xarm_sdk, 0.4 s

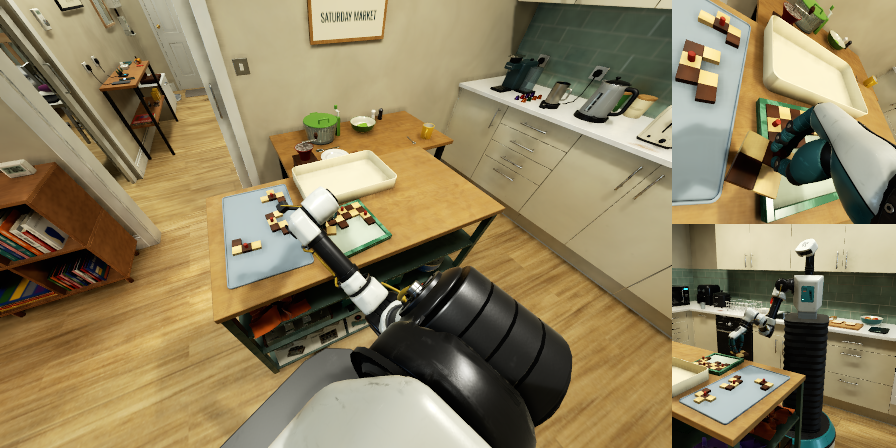R 445 -375 110, 0 1 -100, 71 -71 0, 4, tips 16 36 124, 25 54 126, 7 56 125, -10 43 56, -22 42 51. Base. Head -44 47. Camera 48 -60 668, 49 -47 -73, -70 -72 0
arm.set_servo_cartesian([445.5, -374.9, 109.7, -179.9, -0.4, 45.0])
arm.set_gripper_position(35)
arm.move_thumb(15.7, 36.3, 124.5)
arm.move_index(24.6, 53.9, 125.7)
arm.move_middle(6.7, 56.5, 125.3)
arm.move_ring(-10.1, 43.2, 56.1)
arm.move_little(-21.7, 41.5, 51.0)
base.move(0.0, 0.0, 0.0)
head.move(-44.1, 46.9)

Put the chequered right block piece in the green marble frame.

arm.set_servo_cartesian([440.7, -381.3, 109.8, -179.9, -0.3, 60.2])
arm.set_gripper_position(0)
arm.move_thumb(17.0, 45.2, 121.8)
arm.move_index(22.8, 49.4, 124.4)
arm.move_middle(5.6, 51.7, 124.0)
arm.move_ring(-10.3, 43.4, 55.9)
arm.move_little(-21.1, 40.7, 51.7)
